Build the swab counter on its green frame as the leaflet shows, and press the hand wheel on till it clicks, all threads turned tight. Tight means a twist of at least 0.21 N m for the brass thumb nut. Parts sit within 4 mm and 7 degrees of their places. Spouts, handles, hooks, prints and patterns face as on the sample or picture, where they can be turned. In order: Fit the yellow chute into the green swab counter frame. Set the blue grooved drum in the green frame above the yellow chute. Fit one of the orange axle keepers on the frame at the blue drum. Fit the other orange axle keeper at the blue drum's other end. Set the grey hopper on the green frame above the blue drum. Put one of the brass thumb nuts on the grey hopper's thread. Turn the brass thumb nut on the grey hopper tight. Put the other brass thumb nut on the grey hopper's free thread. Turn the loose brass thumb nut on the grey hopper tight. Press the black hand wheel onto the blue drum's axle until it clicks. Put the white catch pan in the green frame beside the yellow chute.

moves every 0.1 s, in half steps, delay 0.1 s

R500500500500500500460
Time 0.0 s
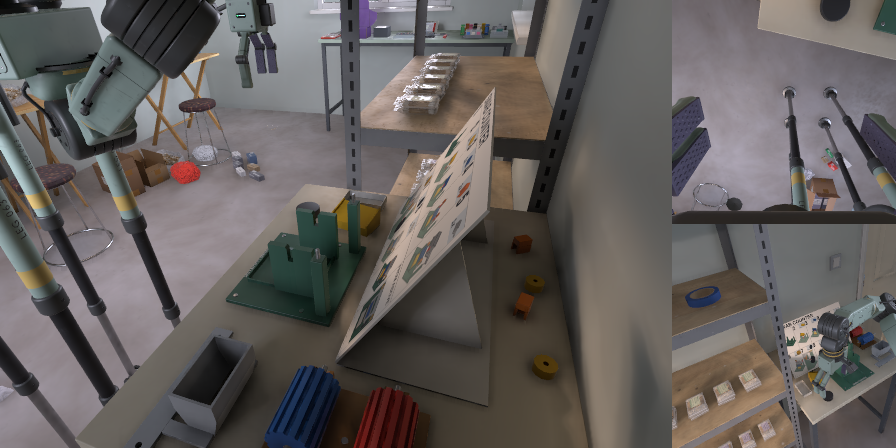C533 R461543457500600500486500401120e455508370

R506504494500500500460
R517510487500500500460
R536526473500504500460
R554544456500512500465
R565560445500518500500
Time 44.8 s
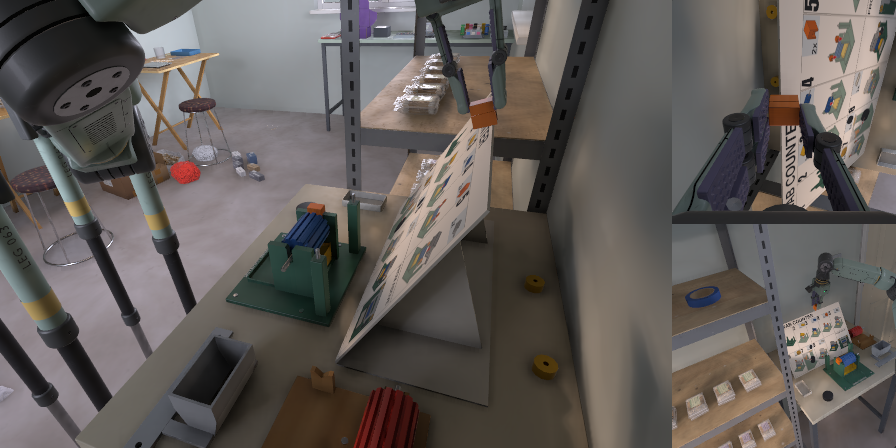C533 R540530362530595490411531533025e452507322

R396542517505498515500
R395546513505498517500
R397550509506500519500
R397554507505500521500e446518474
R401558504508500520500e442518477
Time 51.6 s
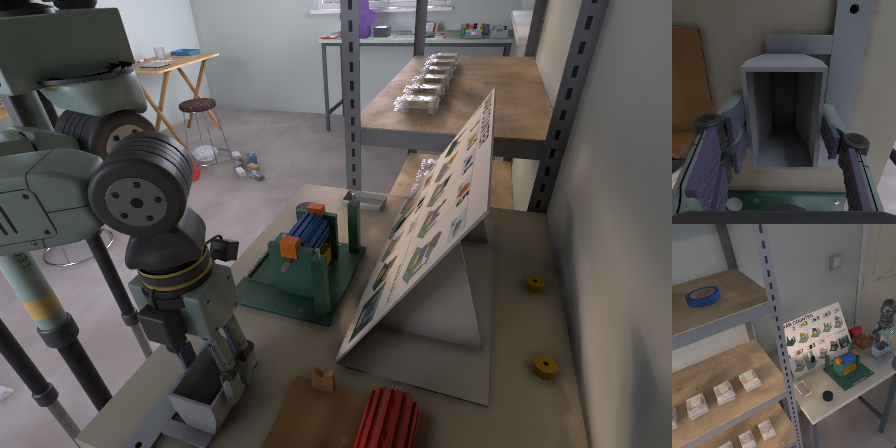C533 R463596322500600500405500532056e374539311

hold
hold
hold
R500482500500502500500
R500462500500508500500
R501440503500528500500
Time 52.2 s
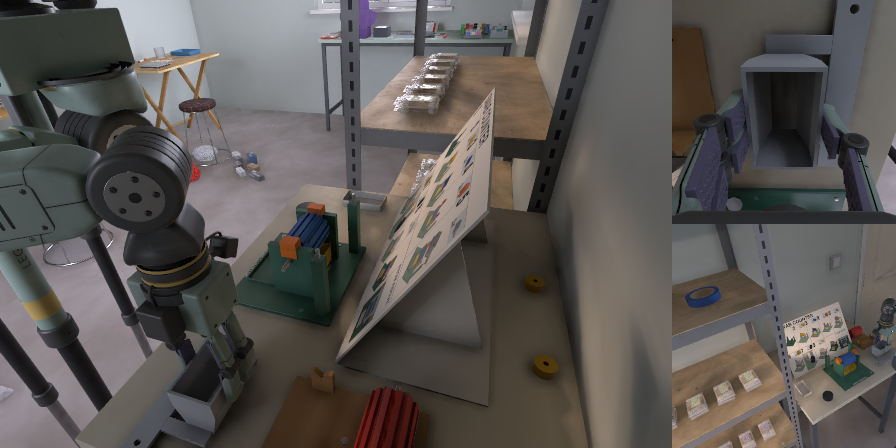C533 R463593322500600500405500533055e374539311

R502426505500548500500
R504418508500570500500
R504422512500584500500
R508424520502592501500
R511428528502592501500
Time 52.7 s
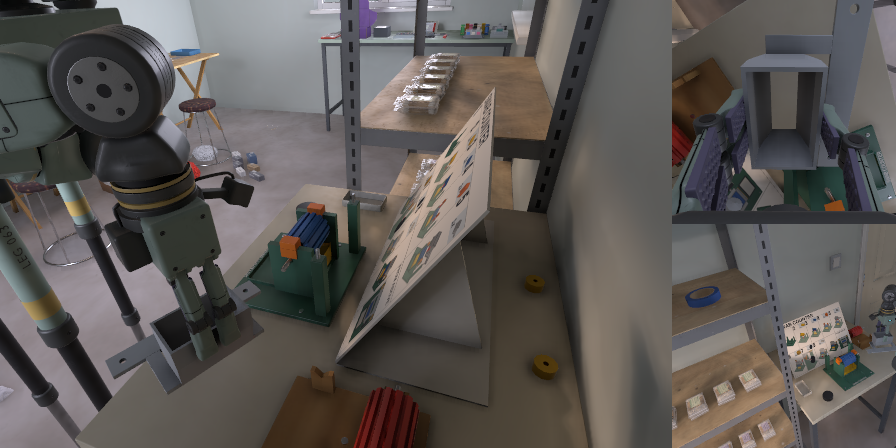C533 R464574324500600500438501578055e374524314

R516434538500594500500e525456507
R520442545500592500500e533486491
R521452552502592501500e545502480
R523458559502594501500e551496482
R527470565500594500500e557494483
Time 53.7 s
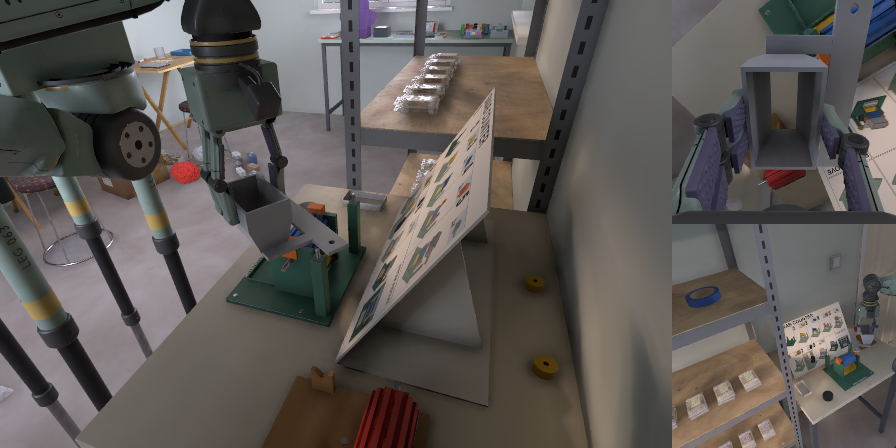C533 R476555352500600499581501558055e398512311

R529504572501594498500e570486500
R527508572503588499500e572492501
R528516570502574501500e575494504
R528524568500560500500e568482512
R520528550501534498500e546486513
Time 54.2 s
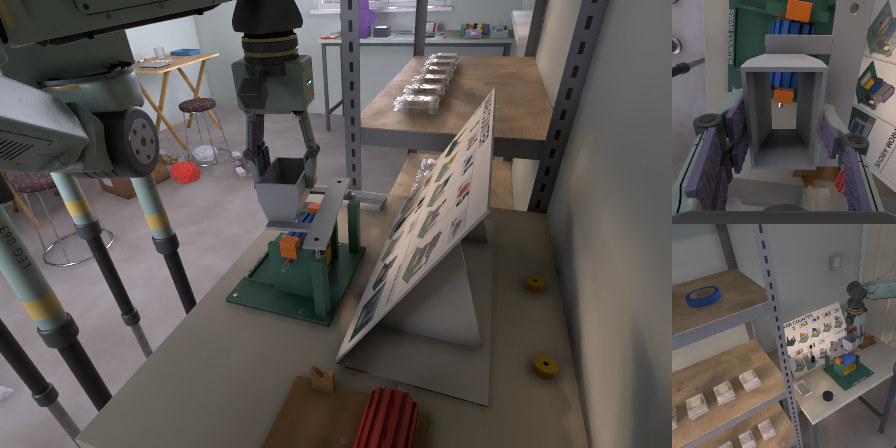C533 R484557373499600500597501478055e418508311

R512528530501516498500e532504501
R505518510e517516494
R501506503
hold
hold
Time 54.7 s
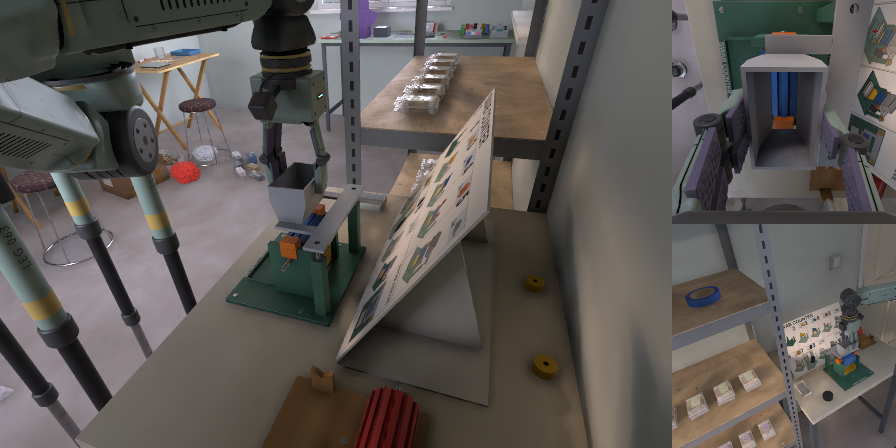C533 R487562379500600500594500467055e426508312

R501502498
R501506498
R500508500
R500510500
R500516500
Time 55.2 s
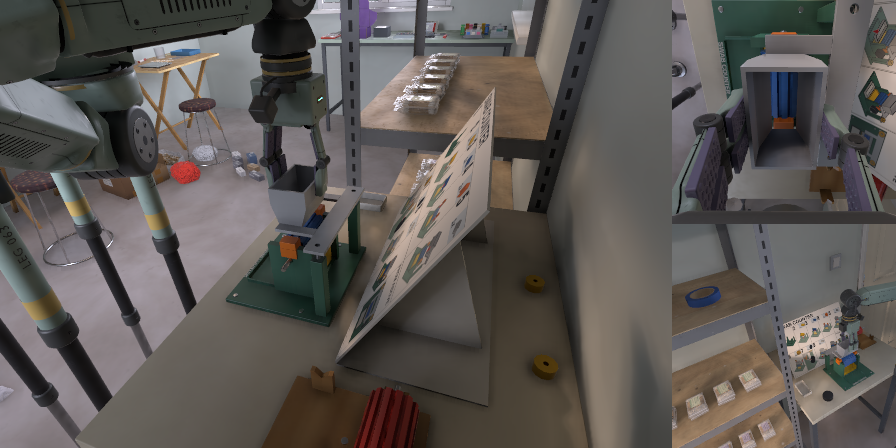C533 R487564379500600500594500467055e426508312

R500520500
R500518500
R500512500
R500506500
hold
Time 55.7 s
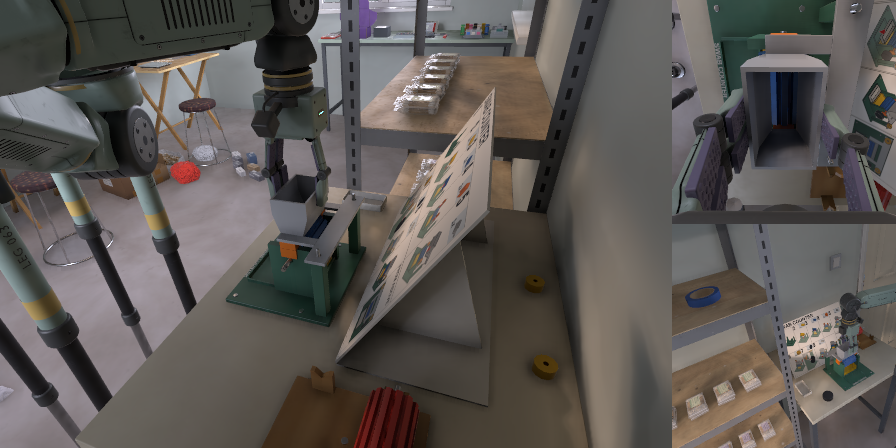C533 R487568378500600500594500467056e426510312

hold
R500500500
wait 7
R500500500500500500510
hold
hold
hold
hold
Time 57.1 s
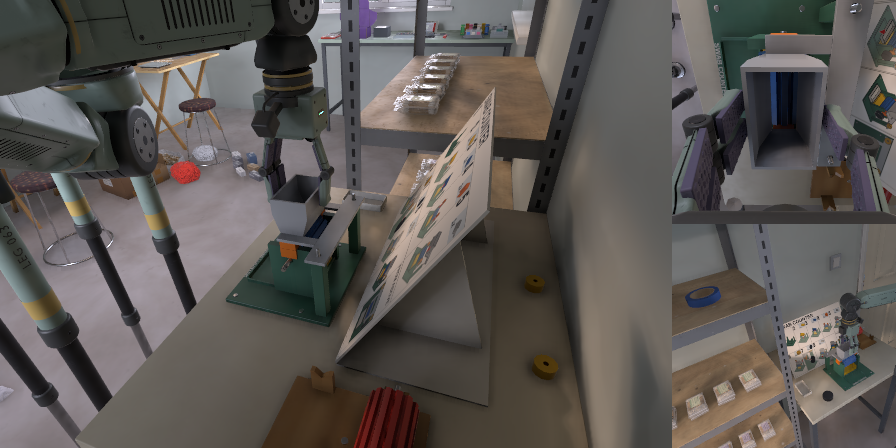C533 R487568378500600500594500467066e426510312

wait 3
R500498500
hold
hold
R501498498
R500486500
R500470500500500500469
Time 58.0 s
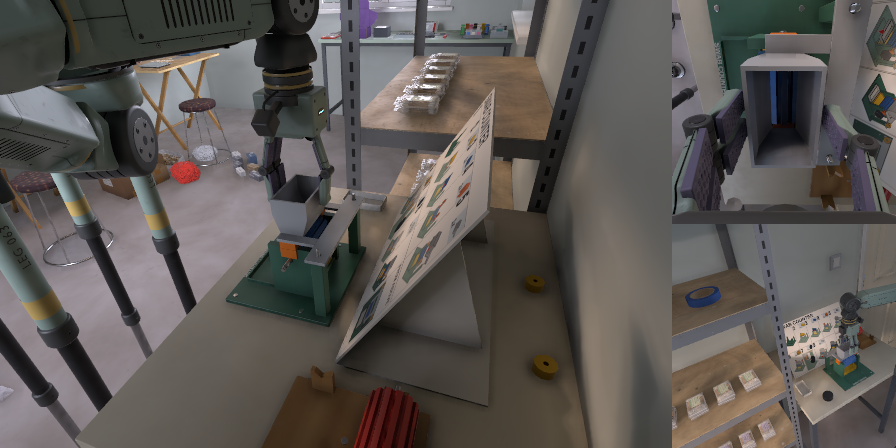C533 R487567378500600500594500467066e426509312

R502450501500494500500
R506434500500484500500
R514440503500468500500
R522458504500454500500e540514500
R530470505498434499500e558528498
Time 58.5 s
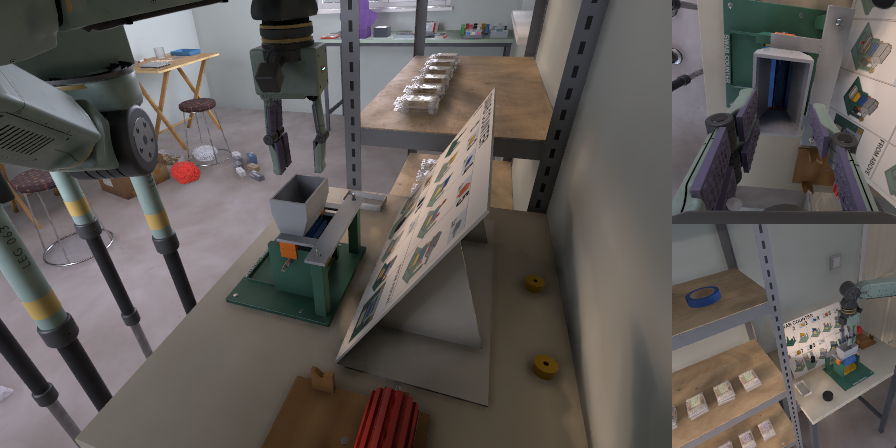C533 R489553379500600500598500482039e427507313

R537478505498420499500
R540484506496414499500
R543488505496410499500
R545490506494406498500e551516512
R543492505492408497500e539506514
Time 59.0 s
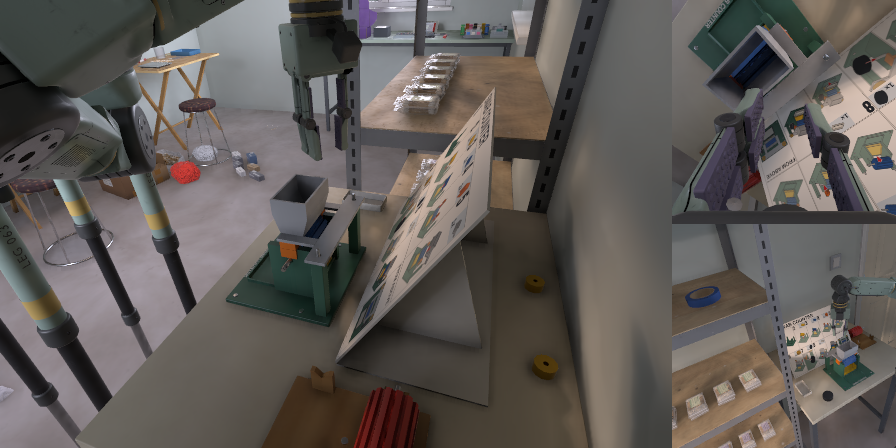C533 R499548380501600498584500554035e443515314

R545492506491408495500e535502515
R545492506491410495500e527496514
R547490504491408495500e529500515
R548488503489408494500e520490516
R552484502488410493500e522492516
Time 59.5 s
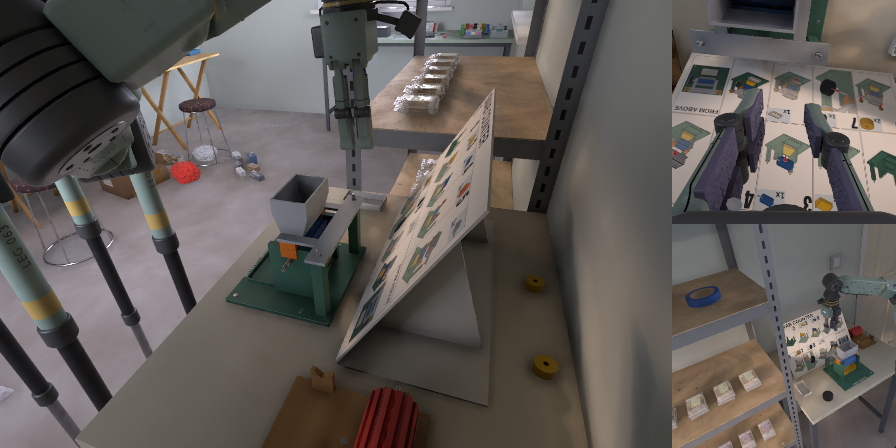C533 R511546381508600495517504598035e452516317

R557480502484408492500
R561478501483410494500e532504518
R569474497483410494500e520488520
R573470493483420494500e520488520
R578468490486428493500e530498522
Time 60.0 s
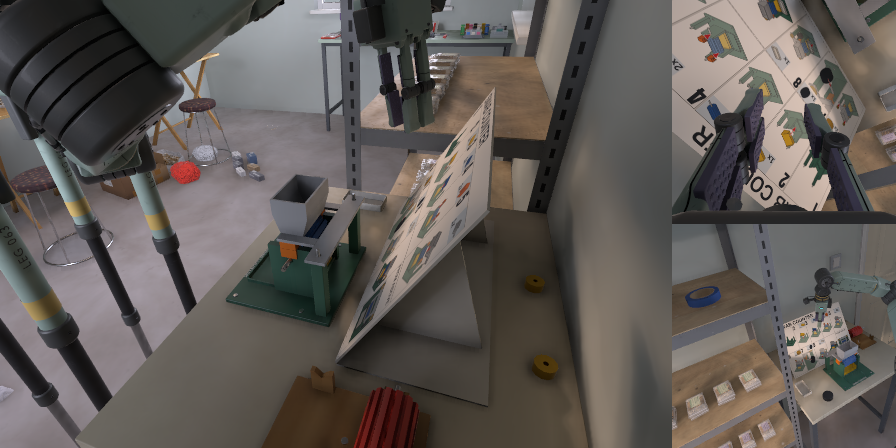C533 R527540381519598492441518579035e459514322

R586470487487436495500
R590476482488448498500
R591482478492460499500
R592490476495472502500
R588506475498482506500
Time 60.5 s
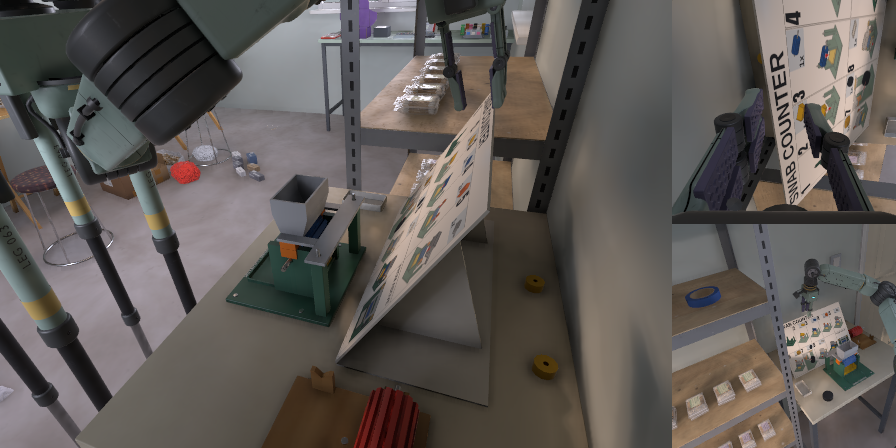C533 R550533377524597493412525541035e469514330

R578522477499488508500
R563546480500492511500
R551564482502494511500
R537576486502494511500
R528580489500490511500
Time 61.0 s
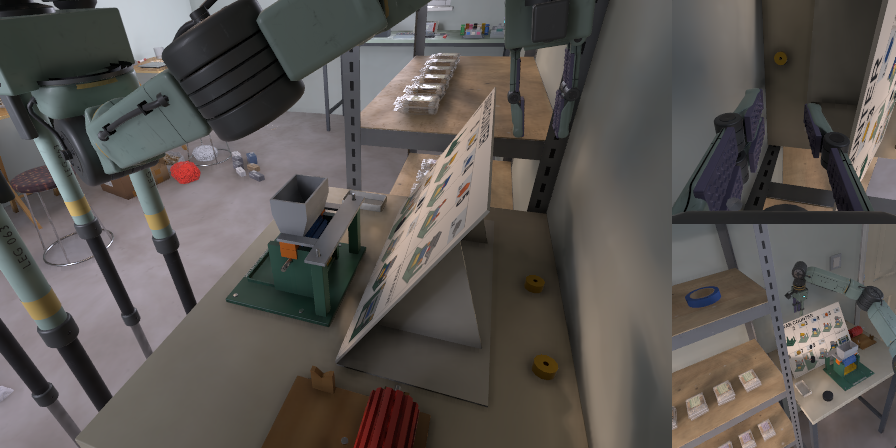C533 R567544371515599496406515532035e481518341

R521582490498480510500
R517582494498472510500
R515582495498462510500
R513576494497450508500
R513572494498434506500
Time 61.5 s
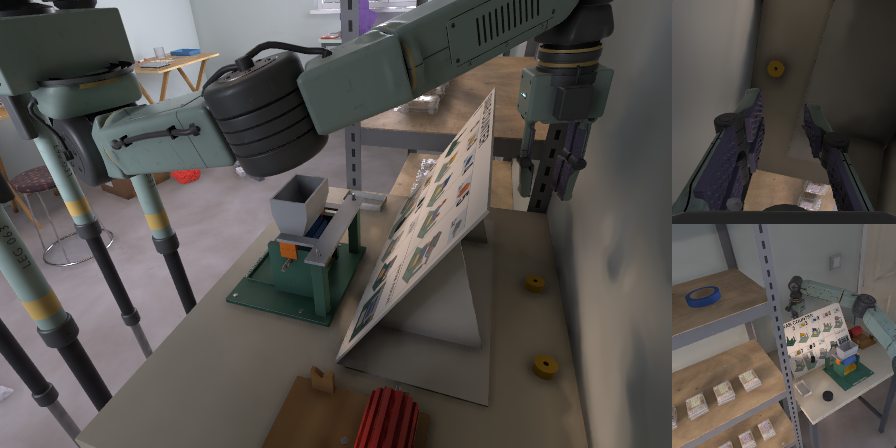C533 R572565369505600497400506507035e486528343

R512564496497422503500
R510554497497414503500
R510542497497412501500
R510532497497422501500
R510524495497432501500
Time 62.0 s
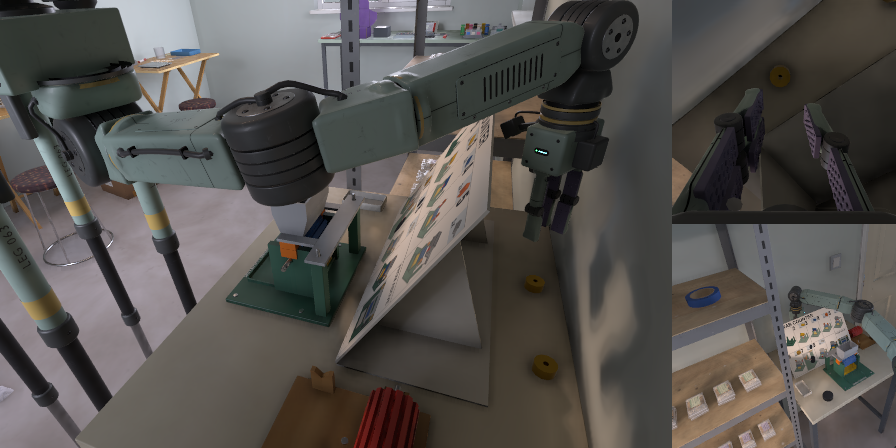C533 R575580368504600498421502439035e488536342

R508514496499452502500
R505508498499470502500
R503504499500486500500
hold
hold
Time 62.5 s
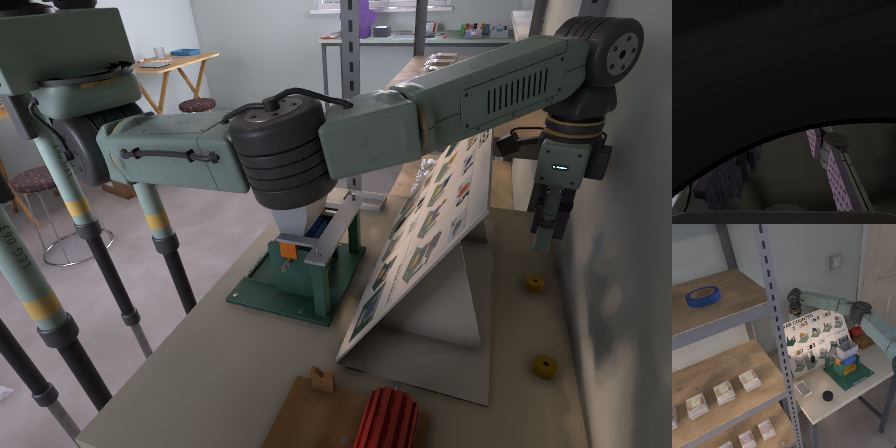C533 R577583367503600499444501417035e489538344

hold
hold
Re496472501
Re490448503
Re491442507
Re493446512
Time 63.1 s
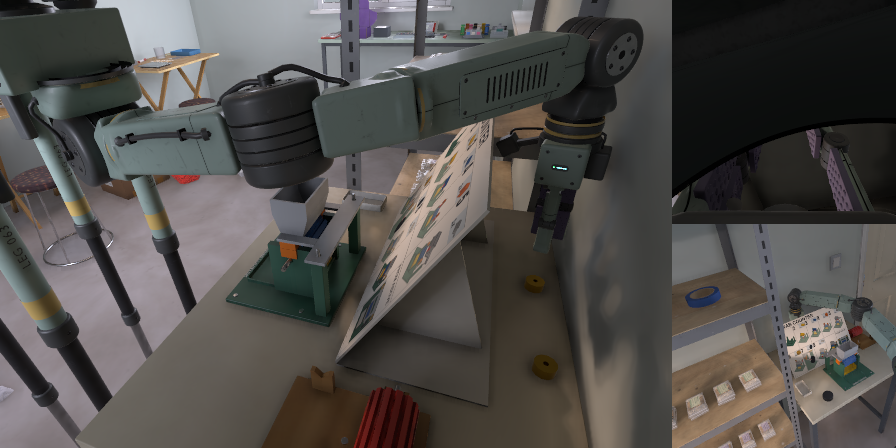C533 R577583367504600499444501417035e488532344

Re494446517
Re493448519
R499498502e496450524
Re497454526
Re498458529
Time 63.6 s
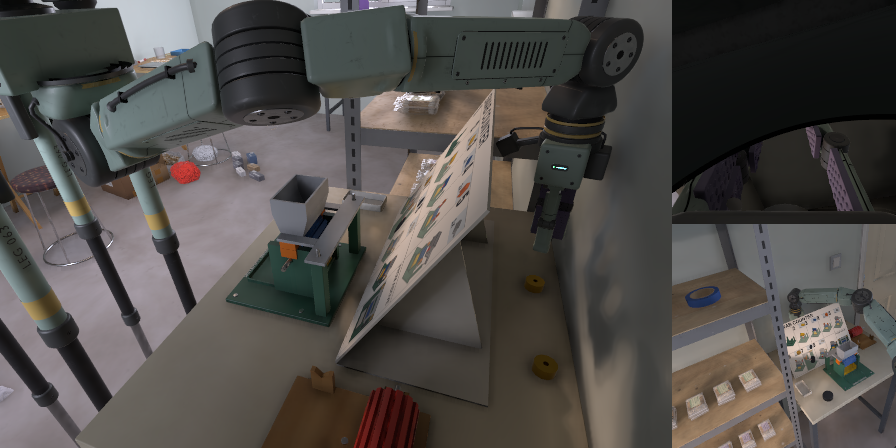C533 R577583368504600499443501418035e486519348

Re498460533
Re500462536
Re501464539
Re500470534
hold
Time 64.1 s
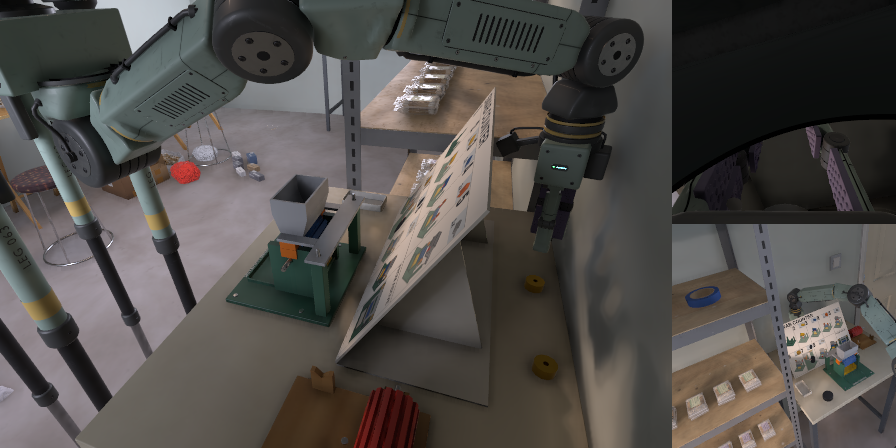C533 R577583368504600499443501418035e486508357

hold
hold
R500512500
R500526500e505518487
R500546500e508534473
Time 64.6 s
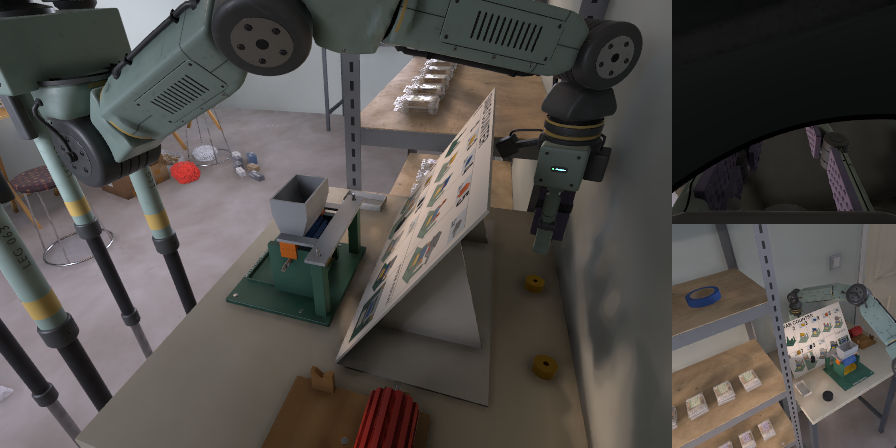C533 R577584368504600499444501417035e486507359

R503562499e512546468
R503566499e511550470
R503564499e510552472
R501548498e508540479
R500530500e505524487
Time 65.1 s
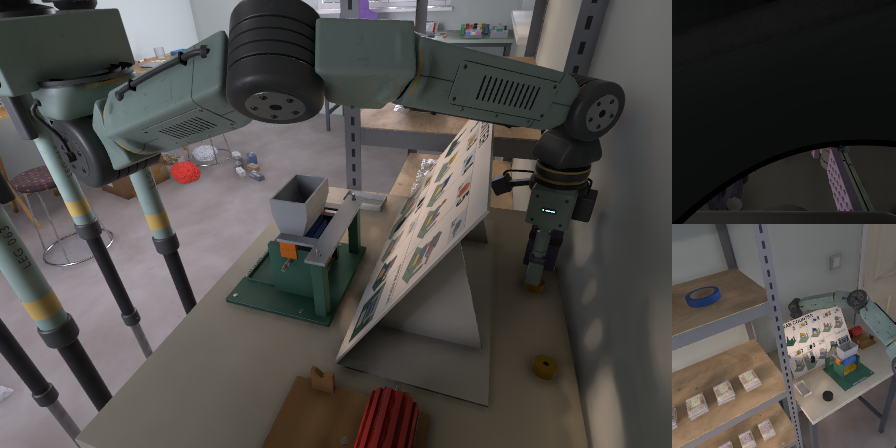C533 R577600367503600499444501417035e488518352

R500514500500500500500e503516492
R502506501e502512494
Re499508496
hold
hold
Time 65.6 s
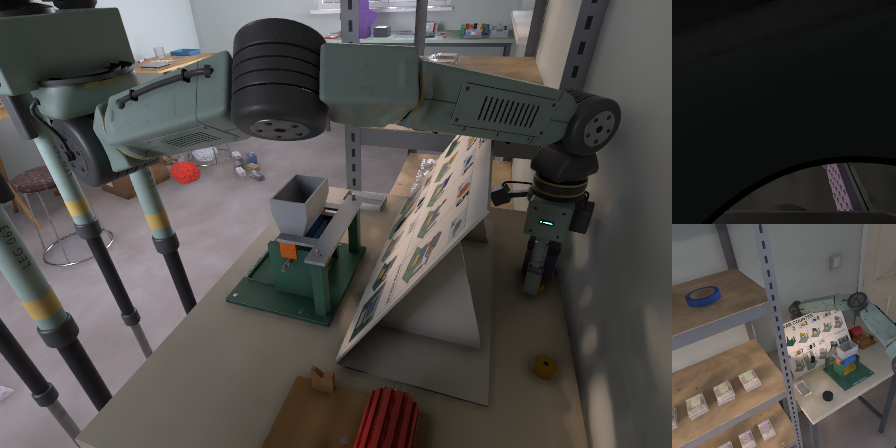C533 R577603367503600499443501418035e489523350

R500500500500500500485
R500500500
hold
hold
hold
hold
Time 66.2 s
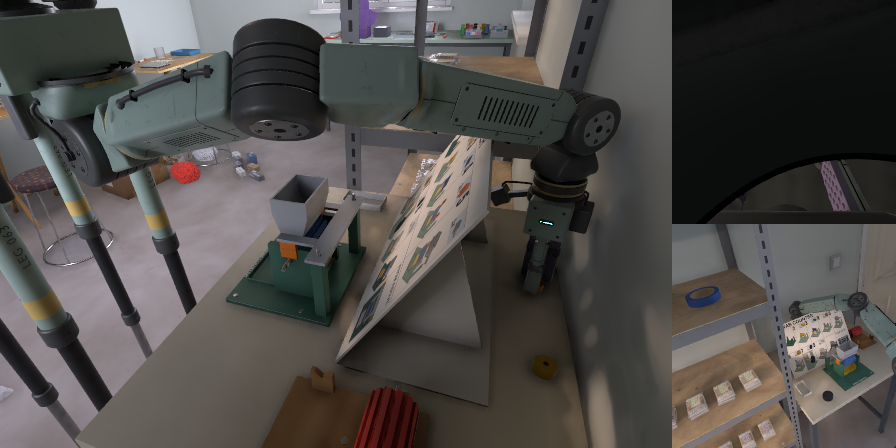C533 R577603367503600499443501418027e489523350

R500500500500500500492
hold
hold
hold
hold
R497482501500502500500e494498494
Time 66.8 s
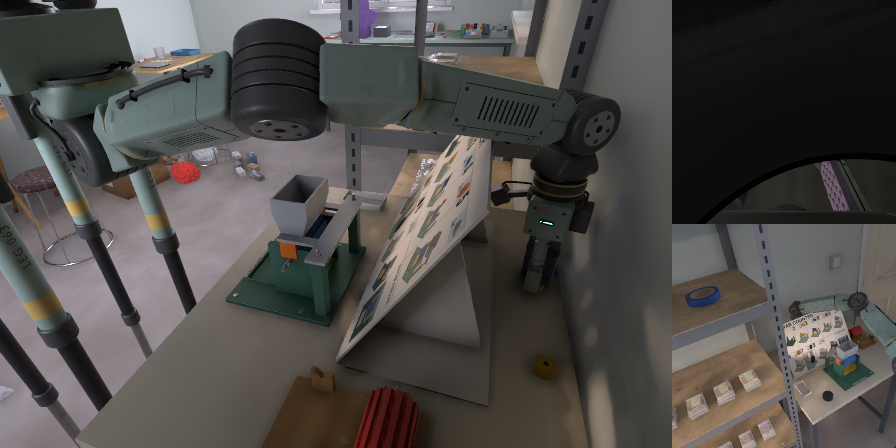C533 R577603367503600499443501418026e489523350

R495462502499506497500e490494486
R489442502499520496500e482484479
R486430503499538496500e478480477
R485430505501554496500e481480482
R488436504503562499500e489490490
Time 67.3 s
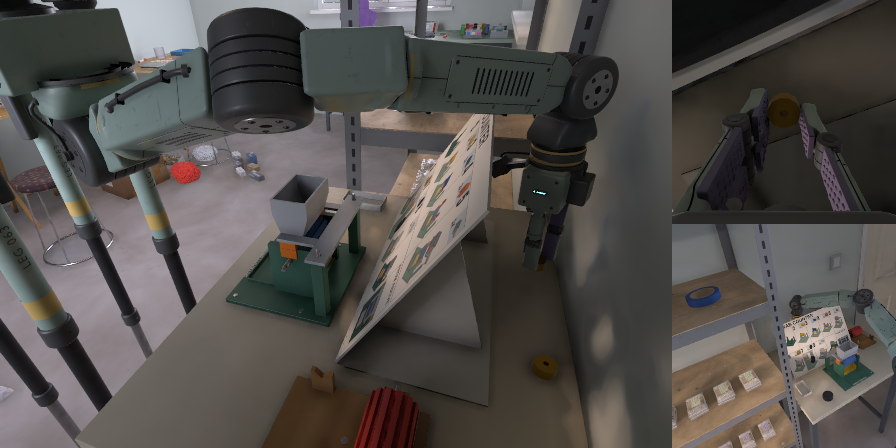C533 R575590368506600497428503430026e485520346

R490442503504566499500e495498492
R494444504504566499500e497498497
R495442502504568499500e500498500
R493438502504568499500e497492501
R491430501503564497500e494490498
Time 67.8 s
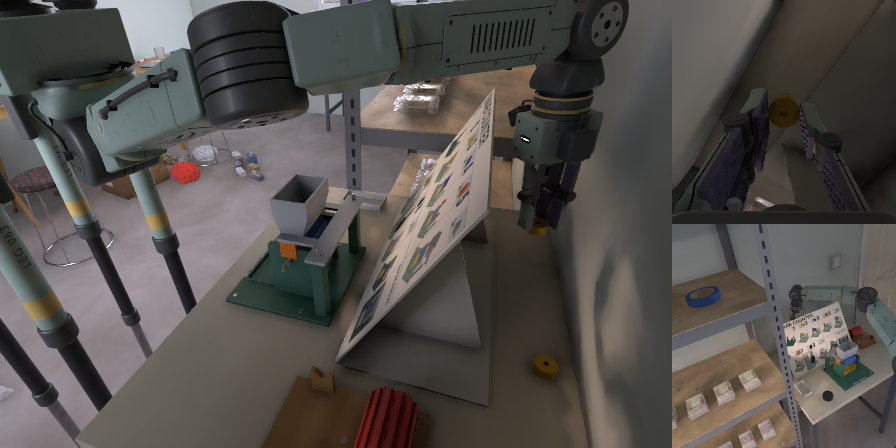C533 R573574369506600498402505483026e483518344

R490422503502558494500e489478500
R487418506503550492500e487474500
R485414507501540492500e484472498
R480414508500528489500e481476493
R475412510498520487500e475476487
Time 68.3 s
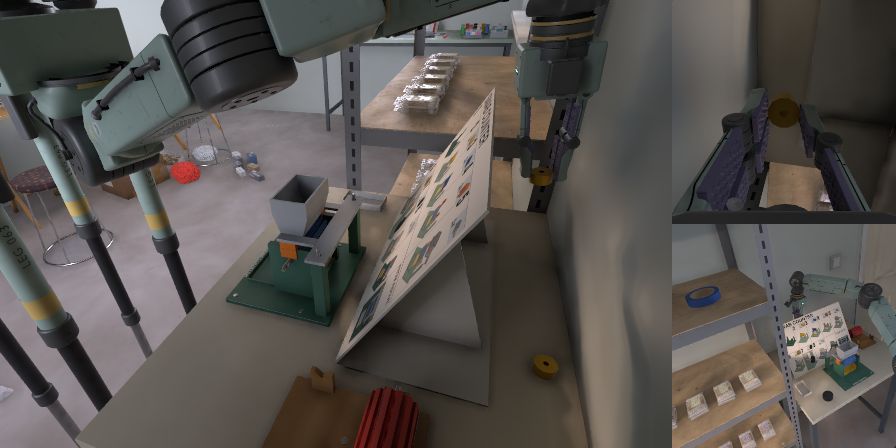C533 R570553370511599496405511528026e480513343

R463416514499512485500e470482476
R451416518499506485500e463478472
R429432525498502487500e452480463
R411458534499500491500e454496456
R402490537501502496500e458508453
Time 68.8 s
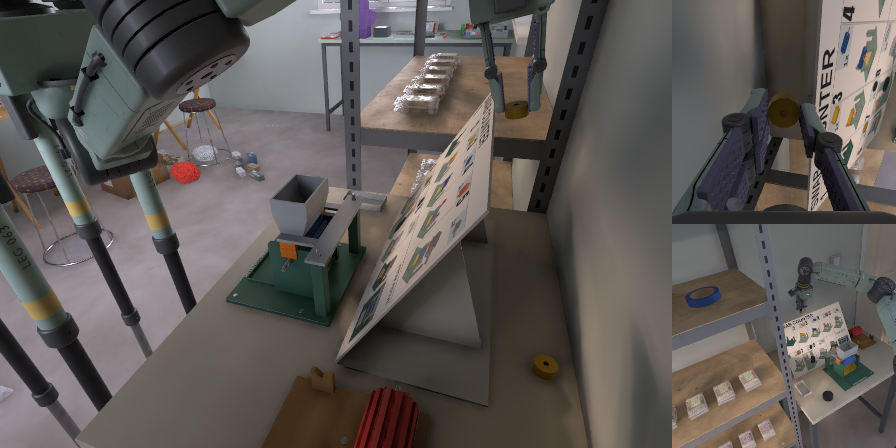C533 R556533375524597493410525535026e471507337

R396516539503504503500e460508458
R395536538503508510500
R396546539503512516500
R399556538505514521500
R404564535506516524500
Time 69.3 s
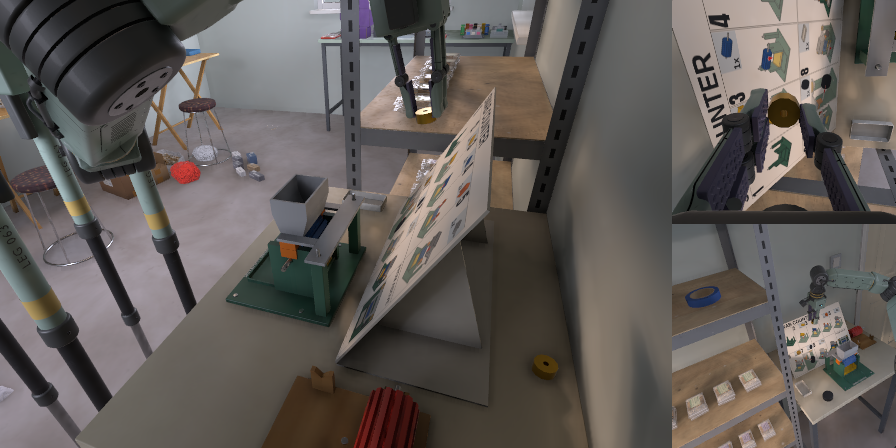C533 R532538384521598493411522541026e460508326

R409574533506518524500
R421580529506518524500
R438592524505516521500
R456596516505512517500
R475580510
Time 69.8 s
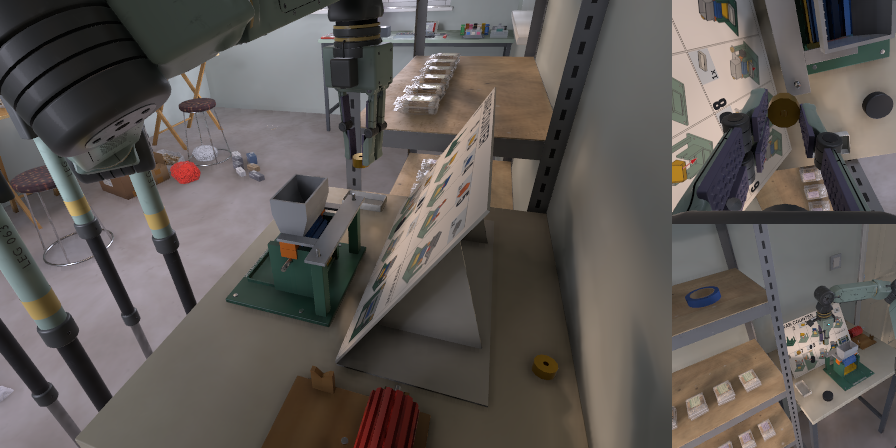C533 R509560392501600496417503556026e458512322

R492554504
R499526502
R500510500
R500500500
hold
hold
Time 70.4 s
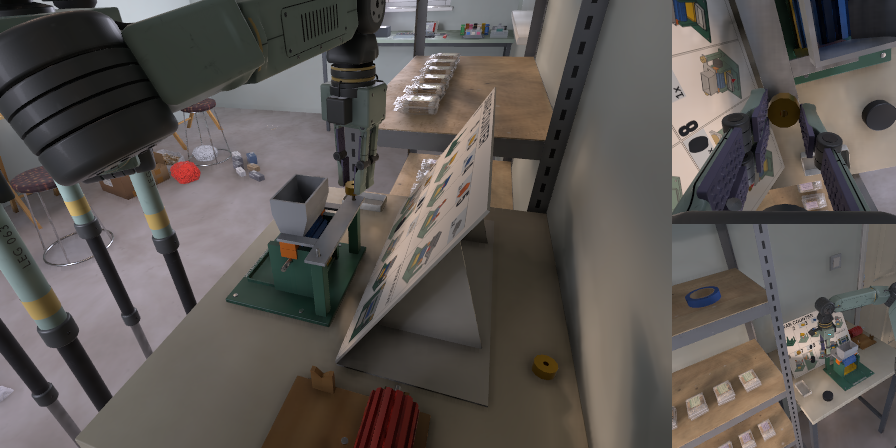C533 R507570393498600497418500557026e458518320

R498502499
R499504497
R499508497
R500510500
R500510500
R500510500
